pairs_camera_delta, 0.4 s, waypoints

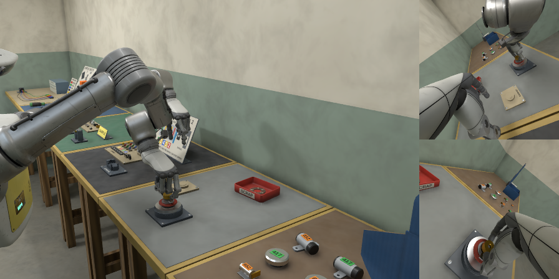R -127 172 1138, 1 96 29, 66 21 -72, 14, tips 16 29 122, 18 71 124, 7 48 68, -11 46 60. L -121 -3 1387, 3 96 27, -67 -19 72, 45, tips 12 -9 134, 16 -92 135, 7 -47 80, -11 -43 71. Base. Camera 556, -1 -96 -29

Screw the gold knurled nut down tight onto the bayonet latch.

R: position x=+0 y=+0 z=+0 rotation rx=-0.7 ry=-50.5 rz=-15.1 grip=+5 thumb thumb_x=+0 thumb_y=-3 thumb_z=+0 index index_x=+0 index_y=+4 index_z=+0 middle middle_x=+0 middle_y=+0 middle_z=+1 ring ring_x=+0 ring_y=+0 ring_z=+0 | L: position x=+0 y=+0 z=+0 grip=+1 thumb thumb_x=+0 thumb_y=+0 thumb_z=+0 index index_x=+0 index_y=+0 index_z=+0 middle middle_x=+0 middle_y=+0 middle_z=+0 ring ring_x=+0 ring_y=+0 ring_z=+0 | base forward=+0 left=+0 turn_left=+0.0
